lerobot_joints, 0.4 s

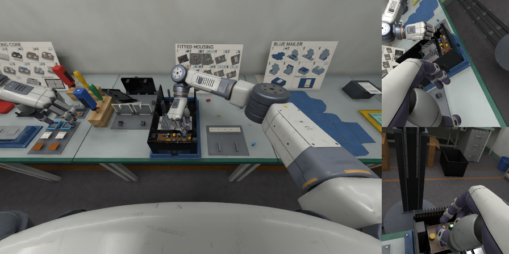R joints 78 2 -89 58 124 -107 -78, 438 19 152, -33 -31 -89, -83 54 12, 0, tips 16 38 123, 17 58 124, 6 44 69, -10 40 61, -21 40 55. L joints 57 92 -48 101 129 -89 -74, 389 429 278, 0 0 -100, -9 100 0, 54, tips 15 -12 124, 24 -81 126, 6 -82 126, -10 -40 66, -21 -39 59. Torso joints 678. Base. Head 0 54. Camera 122 0 613, 58 0 -81, 0 -100 0
{"right_j1.pos": 78.0, "right_j2.pos": 2.3, "right_j3.pos": -88.6, "right_j4.pos": 58.3, "right_j5.pos": 124.4, "right_j6.pos": -107.2, "right_j7.pos": -78.2, "right_grip.pos": 0, "right_thumb_x.pos": 15.5, "right_thumb_y.pos": 37.6, "right_thumb_z.pos": 122.8, "right_index_x.pos": 16.6, "right_index_y.pos": 57.6, "right_index_z.pos": 123.6, "right_middle_x.pos": 6.4, "right_middle_y.pos": 43.8, "right_middle_z.pos": 68.8, "right_ring_x.pos": -9.5, "right_ring_y.pos": 40.3, "right_ring_z.pos": 61.4, "right_little_x.pos": -21.3, "right_little_y.pos": 39.9, "right_little_z.pos": 55.3, "left_j1.pos": 57.2, "left_j2.pos": 92.2, "left_j3.pos": -47.9, "left_j4.pos": 100.6, "left_j5.pos": 128.6, "left_j6.pos": -88.5, "left_j7.pos": -73.5, "left_grip.pos": 57, "left_thumb_x.pos": 14.9, "left_thumb_y.pos": -12.1, "left_thumb_z.pos": 124.2, "left_index_x.pos": 23.7, "left_index_y.pos": -81.4, "left_index_z.pos": 125.6, "left_middle_x.pos": 6.0, "left_middle_y.pos": -81.6, "left_middle_z.pos": 125.5, "left_ring_x.pos": -9.6, "left_ring_y.pos": -39.9, "left_ring_z.pos": 66.0, "left_little_x.pos": -21.1, "left_little_y.pos": -39.5, "left_little_z.pos": 59.1, "t1.pos": 678.0, "forward.pos": 0.0, "left.pos": 0.0, "turn_left.pos": 0.0, "pan.pos": 0.1, "tilt.pos": 54.4}

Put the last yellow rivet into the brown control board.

{"right_j1.pos": 78.4, "right_j2.pos": 1.7, "right_j3.pos": -88.6, "right_j4.pos": 57.3, "right_j5.pos": 124.8, "right_j6.pos": -107.7, "right_j7.pos": -78.1, "right_grip.pos": 8, "right_thumb_x.pos": 15.6, "right_thumb_y.pos": 30.8, "right_thumb_z.pos": 124.6, "right_index_x.pos": 15.5, "right_index_y.pos": 62.1, "right_index_z.pos": 125.6, "right_middle_x.pos": 6.4, "right_middle_y.pos": 43.7, "right_middle_z.pos": 73.0, "right_ring_x.pos": -9.6, "right_ring_y.pos": 40.5, "right_ring_z.pos": 66.1, "right_little_x.pos": -21.1, "right_little_y.pos": 40.0, "right_little_z.pos": 57.9, "left_j1.pos": 57.1, "left_j2.pos": 92.2, "left_j3.pos": -47.9, "left_j4.pos": 100.6, "left_j5.pos": 128.6, "left_j6.pos": -88.5, "left_j7.pos": -73.6, "left_grip.pos": 56, "left_thumb_x.pos": 14.7, "left_thumb_y.pos": -12.1, "left_thumb_z.pos": 124.2, "left_index_x.pos": 23.4, "left_index_y.pos": -82.1, "left_index_z.pos": 125.5, "left_middle_x.pos": 6.0, "left_middle_y.pos": -81.4, "left_middle_z.pos": 125.5, "left_ring_x.pos": -9.7, "left_ring_y.pos": -40.0, "left_ring_z.pos": 65.5, "left_little_x.pos": -20.9, "left_little_y.pos": -39.5, "left_little_z.pos": 59.2, "t1.pos": 678.2, "forward.pos": 0.0, "left.pos": 0.2, "turn_left.pos": 0.0, "pan.pos": 0.0, "tilt.pos": 54.3}
